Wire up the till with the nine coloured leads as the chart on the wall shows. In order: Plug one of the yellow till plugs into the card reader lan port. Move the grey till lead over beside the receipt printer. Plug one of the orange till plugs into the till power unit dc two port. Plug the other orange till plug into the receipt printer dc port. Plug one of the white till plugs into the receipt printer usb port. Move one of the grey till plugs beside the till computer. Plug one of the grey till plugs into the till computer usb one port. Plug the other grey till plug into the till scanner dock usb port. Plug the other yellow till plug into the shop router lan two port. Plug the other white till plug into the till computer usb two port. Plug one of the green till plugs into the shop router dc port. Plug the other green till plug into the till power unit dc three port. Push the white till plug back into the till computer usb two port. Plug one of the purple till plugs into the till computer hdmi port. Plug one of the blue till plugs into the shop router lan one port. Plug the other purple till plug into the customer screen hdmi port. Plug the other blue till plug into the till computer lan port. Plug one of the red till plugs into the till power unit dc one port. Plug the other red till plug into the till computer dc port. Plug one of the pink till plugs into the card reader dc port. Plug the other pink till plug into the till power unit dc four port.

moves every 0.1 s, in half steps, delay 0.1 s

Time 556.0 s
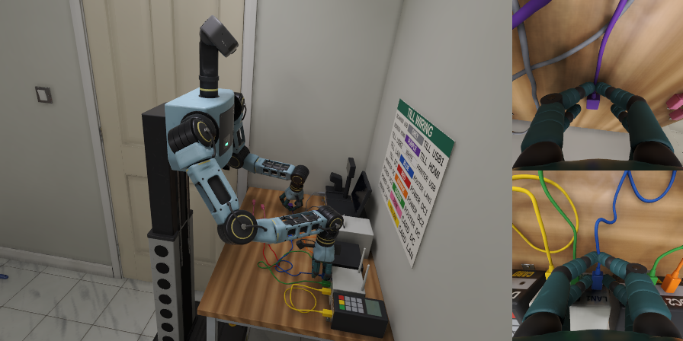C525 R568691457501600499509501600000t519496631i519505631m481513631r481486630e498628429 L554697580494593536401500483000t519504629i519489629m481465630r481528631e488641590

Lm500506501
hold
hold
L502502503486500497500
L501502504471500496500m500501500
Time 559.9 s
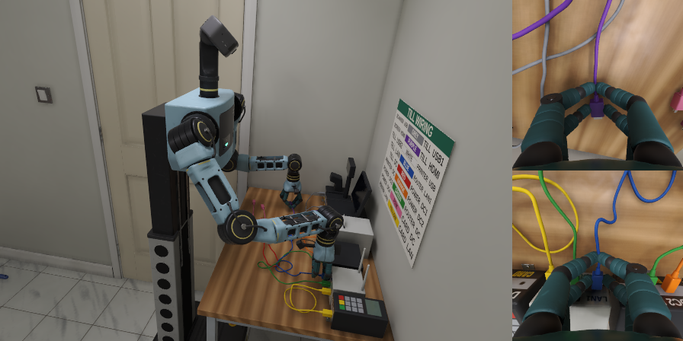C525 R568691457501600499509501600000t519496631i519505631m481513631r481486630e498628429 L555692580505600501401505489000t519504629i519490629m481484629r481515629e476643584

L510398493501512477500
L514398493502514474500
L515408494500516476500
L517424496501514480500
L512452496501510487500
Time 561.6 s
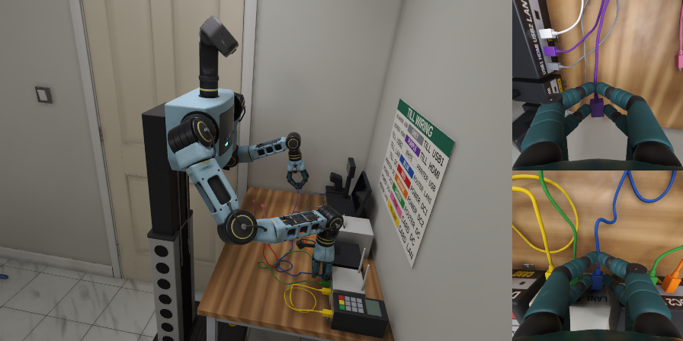C525 R568691457501600499509501600000t519496631i519505631m481513631r481486630e498628429 L562670584518598498404518523000t518504629i519490629m481484629r481515629e481640594

L530506533508542509500
L528506529507538507500
L521504520506526505500
L512502511
hold
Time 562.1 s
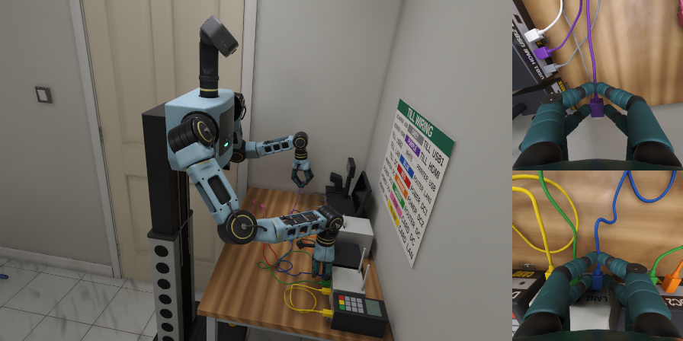C525 R568691457501600499509501600000t519496631i519505631m481513631r481486630e498628429 L566671589513599499412512545000t518504629i519490629m481484629r481515629e487637600

hold
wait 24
L504502499500504500500
L510508500501520504500
L513514501502538506500
L518520502503554508500
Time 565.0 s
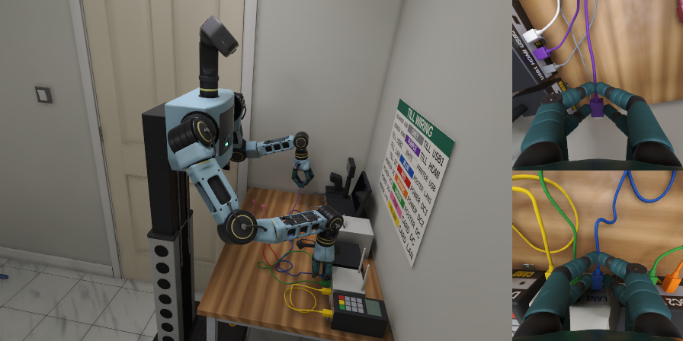C525 R568691457501600499509501600000t519496631i519505631m481513631r481486630e498628429 L567671589512599499414511551000t518504629i519490629m481484629r481515629e488636602

L521522502505562507500
L521524502505566507500
L521524502505568507500
L521526502506568508500
L524528503506568505500
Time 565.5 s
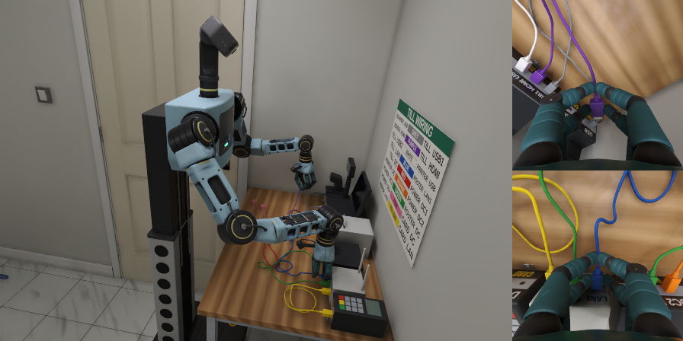C525 R568691457501600499509501600000t519496631i519505631m481513631r481486630e498628429 L570676590506600498445505583000t518503629i519490629m481484629r481515629e494632607

L528532502506568505500e535484508
L533536502505568504500
L542542500505564504500
L546546500502562503500
L547546501502554503500
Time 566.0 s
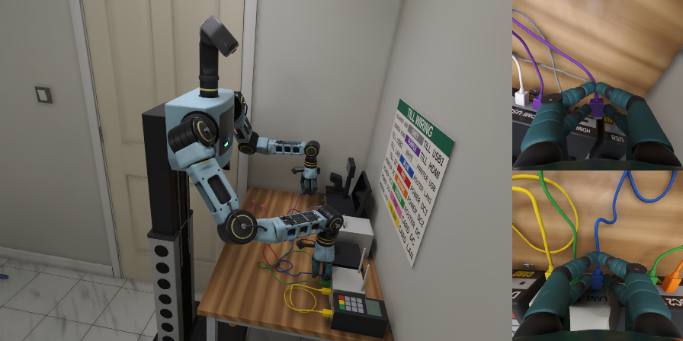C525 R568691457501600499509501600000t519496631i519505631m481513631r481486630e498628429 L576683590502600500489500599000t518503629i519490629m481484629r481515629e503629608

L543542502501546502500
L530530501501530502500
L517516500500516500500
hold
L503502498
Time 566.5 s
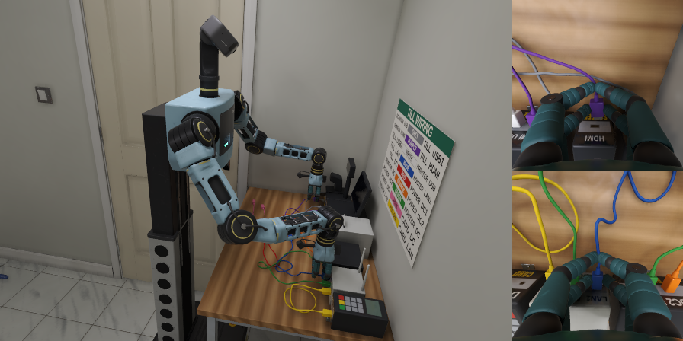C525 R568691457501600499509501600000t519496631i519505631m481513631r481486630e498628429 L583690591500600500515500599000t518503629i519490629m481484629r481516629e509627605

hold
hold
hold
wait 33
L512500499501510504500
L520500498500516507500
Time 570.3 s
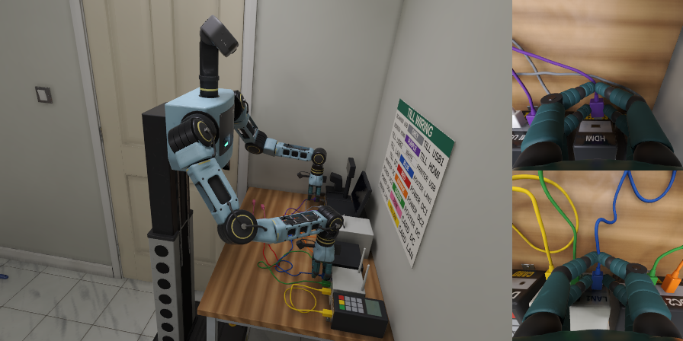C525 R568691457501600499509501600000t519496631i519505631m481513631r481486630e498628429 L583690590500600500515500599000t518503629i519490629m481484629r481516629e509627605

L525500497502516506500
L522500497
L516500499501504502500
L509500499
hold
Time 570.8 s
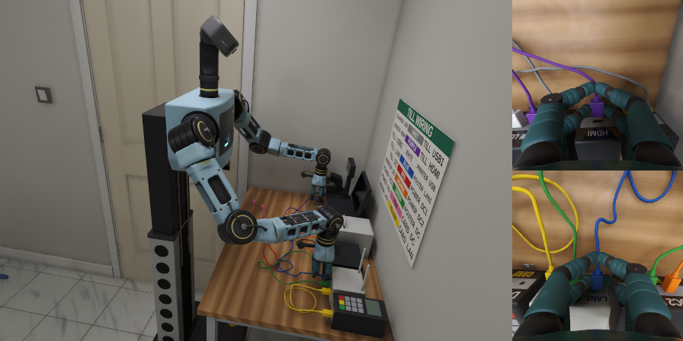C525 R568691457501600499509501600000t519496631i519505631m481513631r481486630e498628429 L586690590497600501523500597000t518503629i519490629m481484629r481516629e514626603

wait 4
L503502498
L505502497
L508502497
L509502496
L510502498
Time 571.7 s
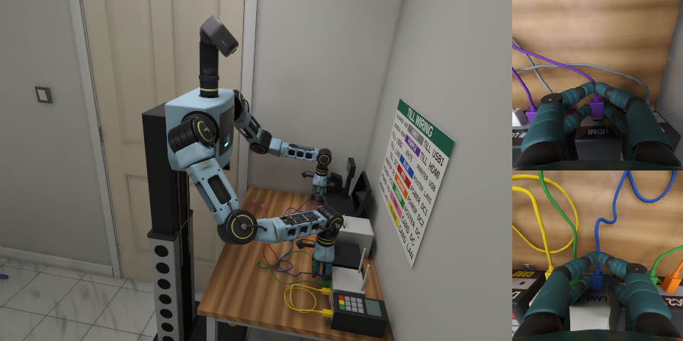C525 R568691457501600499509501600000t519496631i519505631m481513631r481486630e498628429 L587690590497600501523500597000t518503629i519490629m481484629r481516629e515626602

L510502498
L510500498
L510500498
hold
hold
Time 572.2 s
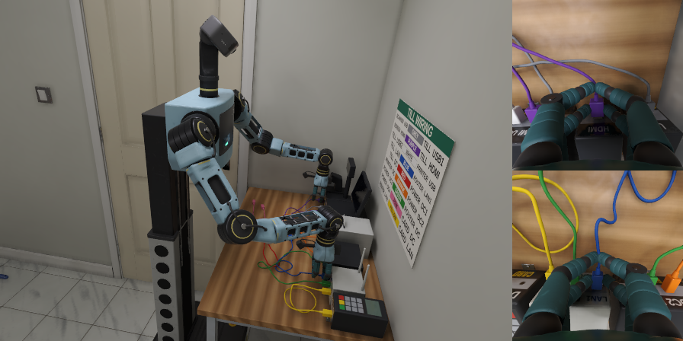C525 R568691457501600499509501600000t519496631i519505631m481513631r481486630e498628429 L588690589497600501523500597000t518503629i519490629m481484629r481516629e516626601

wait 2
L510500500
L514500500
L518502497
L519502496
L518502497
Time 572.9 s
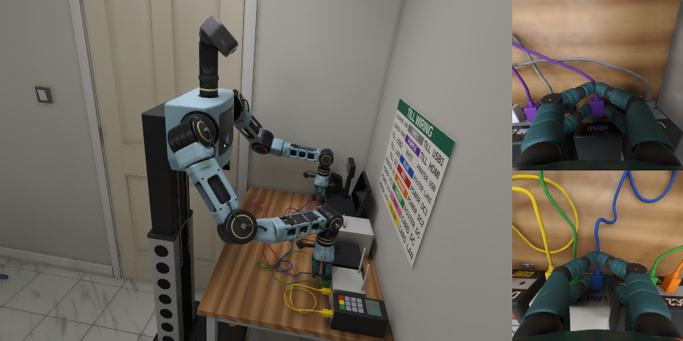C525 R568691457501600499509501600000t519496631i519505631m481513631r481486630e498628429 L589690589497600501523500597000t518503629i519490629m481484629r481516629e517625600

L515502497
L515502497
L518502497
hold
hold
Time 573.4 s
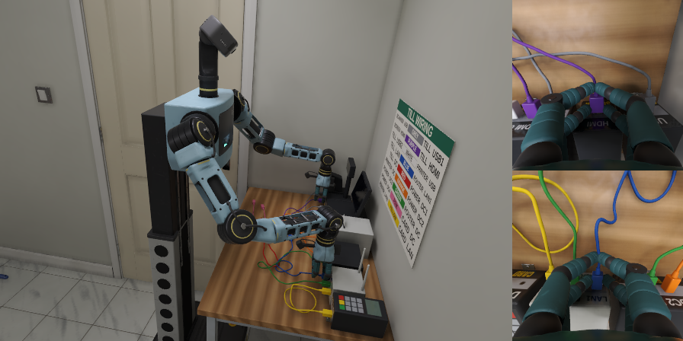C525 R568691457501600499509501600000t519496631i519505631m481513631r481486630e498628429 L591690589496600501523500597000t518503629i519490629m481484629r481515629e519625599

hold
hold
L509502499500492500500t500521503i500489502m500495502r500506502
L503502501502486499500t500524502r500507502
L501502502500486500500t500518502m500495503r500508502
Lt500503500m500497501r500507502
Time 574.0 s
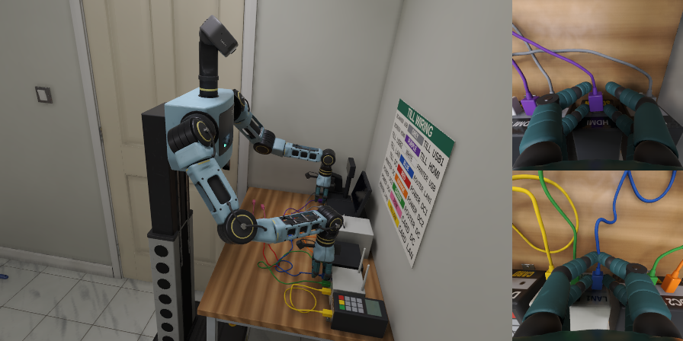C525 R568691457501600499509501600000t519496631i519505631m481513631r481486630e498628429 L591690589497600501517500599026t519524631i519481631m481479631r481519631e518625599

L494502502500496500500t500497500m500500501r500505501
L488504501m500501499r500503501
L481504501501500497500r500499499
L480506502499500496500r500497499
L487504502498500494500m500502499
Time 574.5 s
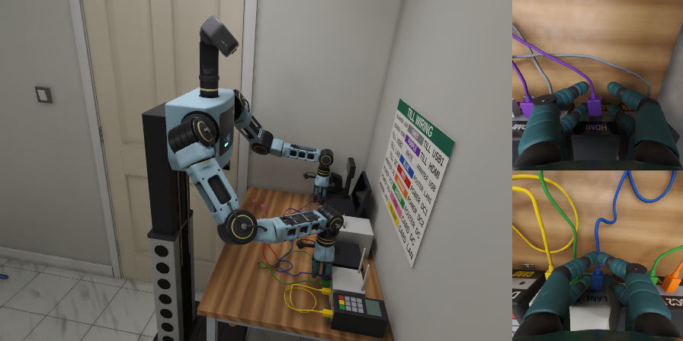C525 R568691457501600499509501600000t519496631i519505631m481513631r481486630e498628429 L588690589499600501515500599025t519521631i519480631m481478631r481523631e515626602

Lm500502500
hold
Lm500502500
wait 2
Lt500495500i500504500m500501500r500495500
hold
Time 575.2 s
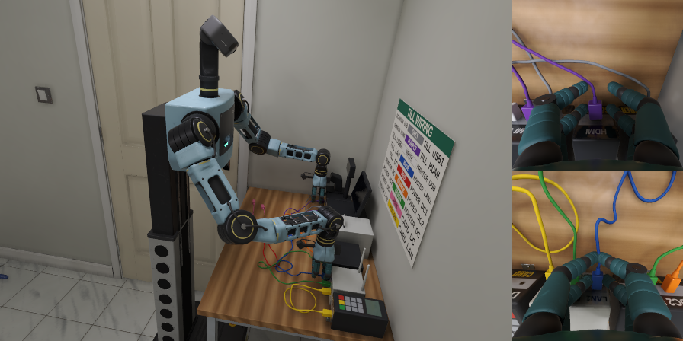C525 R568691457501600499509501600000t519496631i519505631m481513631r481486630e498628429 L587691590501600500515500599025t519521631i519480631m481479631r481521631e513627603

Lt500495500i500504500r500495500
Lt500495500i500504500r500495500
Lt500495500i500504500r500495500
Lt500495500i500504500r500495500
Lt500495500i500505500r500501500
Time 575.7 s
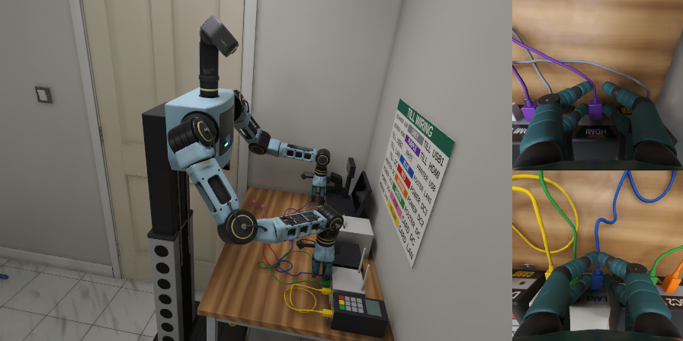C525 R568691457501600499509501600000t519496631i519505631m481513631r481486630e498628429 L587691590500600500515500599011t519512631i519485631m481479631r481514631e513627603

Lt500495500i500505500r500501500
Lt500495500i500505500m500501500
Lt500495500i500506500
Lt500495500i500506500
Lt500495500i500506499
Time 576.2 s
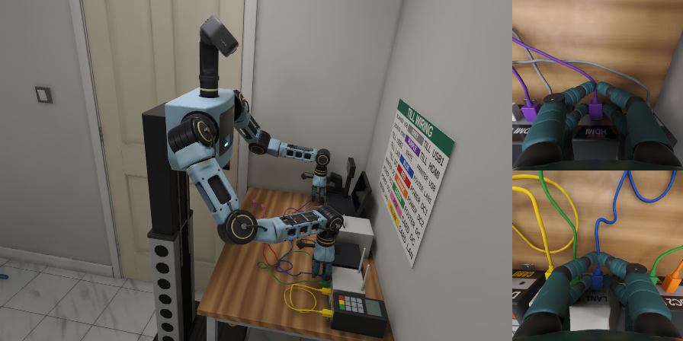C525 R568691457501600499509501600000t519496631i519505631m481513631r481486630e498628429 L587691590500600500515500599000t519505631i519490632m481479631r481515632e513627603

Li500508499
hold
Li500509498
Lt500492496i500513494m500510497r500490496
Lt500481489i500529482m500527488r500474487
Lt500472480i500541467m500539476r500461474
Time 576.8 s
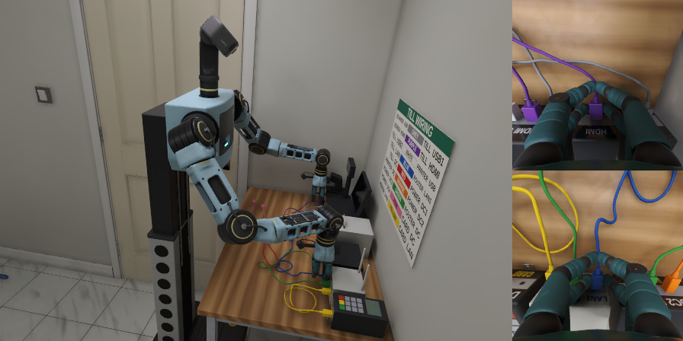C525 R568691457501600499509501600000t519496631i519505631m481513631r481486630e498628429 L587691590500600500515500599000t519503632i519492633m481481631r481514631e513627603

L502500499t500470478i500543463m500542472r500459470
hold
hold
hold
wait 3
L506502498
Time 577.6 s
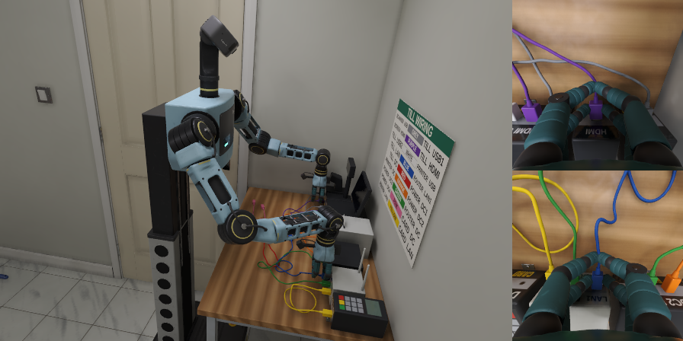C525 R568691457501600499509501600000t519496631i519505631m481513631r481486630e498628429 L587691590500600500515500599000t519501631i519492633m481483631r481513631e513627603

L509502499
L512500496
L515500497
L518500497
L520500498
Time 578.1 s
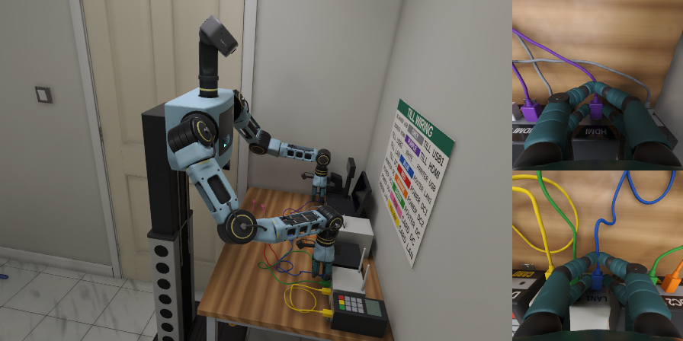C525 R568691457501600499509501600000t519496631i519505631m481512631r481486630e498628429 L587691590500600500515500599000t519501631i519492633m481483631r481513631e514627602

L522500497
L525500497
L528500495
L524502496
L524502496
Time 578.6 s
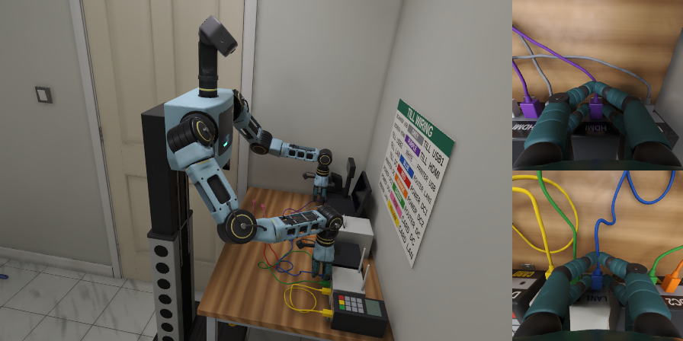C525 R568690457501600499509501600000t519496631i519505631m481512631r481486630e498628429 L589690589499600500515500599000t519501631i519492633m481483631r481513631e516626601

hold
hold
hold
hold
Le511486509
Le518470526
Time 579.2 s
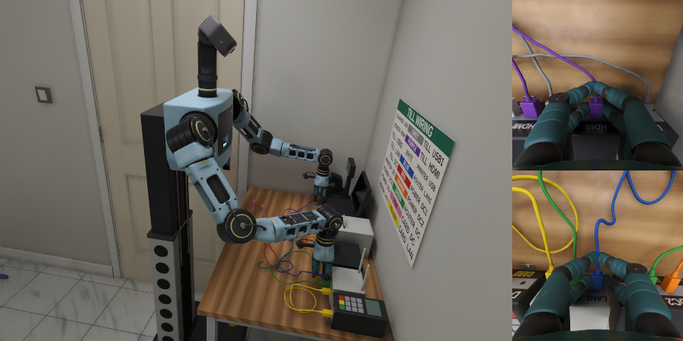C525 R568690457501600499509501600000t519496631i519505631m481512631r481486630e498628429 L589690589499600500515500599000t519501631i519492633m481483631r481513631e516625601

Le525456539
L521504495e526450541
Le527448535
Le528446529
Lm500540473e529446524
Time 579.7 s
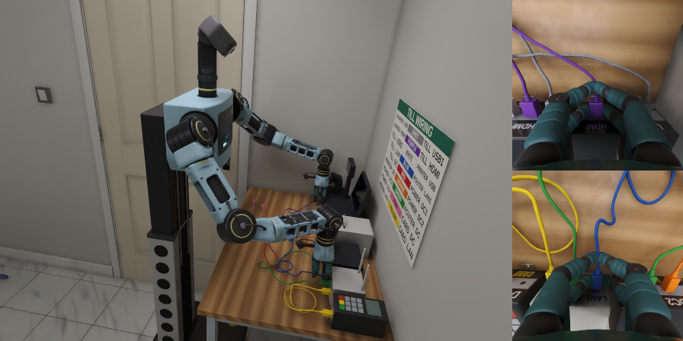C525 R568690457501600499509501600000t519496631i519505631m481512631r481486630e498628429 L589690589500600501515499599000t519501631i519492633m481483630r481513631e520616609

Ri500461467r500540472 Lt500472480i500543464r500460471e528448519
Rt499522485i500469477m500467479r500533480 L510502498t500481486i500534474m500533481r500468479
Rt499503495i500491493m500486493r500514493 L502502499t500502497i500510492m500514495r500488494
Rt499488500i500510500m500504500r500498500 L499502498t500518500i500488498m500497500r500507500
R515496497t500485501i500514501m500507501r500495501 L500500500t500521501i500483499m500494500r500510500
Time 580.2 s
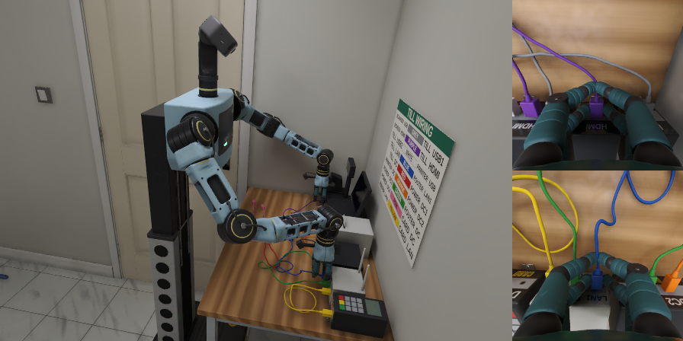C525 R568690457501600499510501600000t518492630i519507630m481514631r481485631e498628429 L589690589500600500515500599000t519507629i519492630m481482631r481515631e522609613

R504476495500498500500t500486501i500516501m500507500r500495500 L497482499t500518502i500481501m500493501r500510501
R481450494500496500500t500494500m500505500r500496500 L485458496500496500500t500508501i500489501r500506501
R447430473500486500500i500503500m500501500r500496500 L457438476500478500500t500502500i500497500m500498500r500502500
R410426451501474502500t500501500i500499500 L430436451500458500500i500501500
R381442427501460502500r500500501e406488402 L409448425500436500500m500501500r500499500e471480535
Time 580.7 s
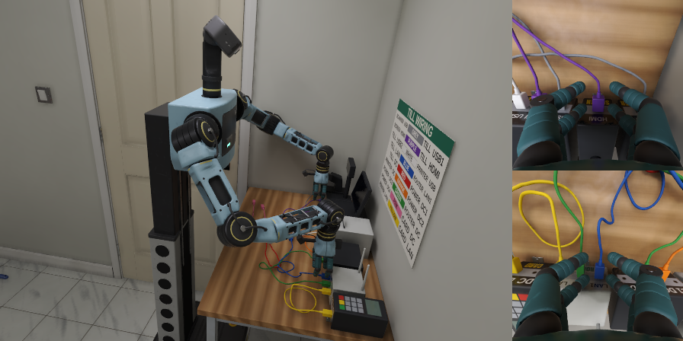C525 R564681454502600499504501600024t518480631i519521631m481520631r481479631e493628422 L586684586501600500508500600032t519523631i519476631m481476631r481524631e519606619

R503502505500502500500r500501500e508500509 L496498498500500500500
Rr500502500
R558524542
hold
hold
